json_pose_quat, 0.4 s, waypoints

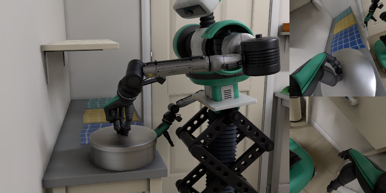R 193 -256 604, -16 -4 -99, 97 17 -17, 96, tips 15 -12 123, 21 106 124, 4 106 125, -13 107 122, -28 104 102. L 441 326 909, 0 -1 -100, -41 91 -1, 15, tips 15 -31 124, 24 -61 125, 6 -61 125, -10 -43 56, -22 -41 51. Base. Camera 506 1237 1211, -14 -97 -21, -99 15 -2
{"right": {"position": [0.193, -0.256, 0.604], "rotation": [0.051, -0.641, -0.763, 0.067], "gripper": 0.096, "thumb": [0.015, -0.012, 0.123], "index": [0.021, 0.106, 0.124], "middle": [0.004, 0.106, 0.125], "ring": [-0.013, 0.107, 0.122], "little": [-0.028, 0.104, 0.102]}, "left": {"position": [0.441, 0.326, 0.909], "rotation": [0.001, -0.212, 0.977, -0.003], "gripper": 0.015, "thumb": [0.015, -0.031, 0.124], "index": [0.024, -0.061, 0.125], "middle": [0.006, -0.061, 0.125], "ring": [-0.010, -0.043, 0.056], "little": [-0.022, -0.041, 0.051]}, "base": [0.000, 0.000, 0.000]}

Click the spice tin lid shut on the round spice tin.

{"left": {"gripper": 0.057, "thumb": [0.015, -0.007, 0.123], "index": [0.024, -0.079, 0.125], "middle": [0.006, -0.078, 0.125], "ring": [-0.010, -0.041, 0.064], "little": [-0.021, -0.040, 0.058]}}
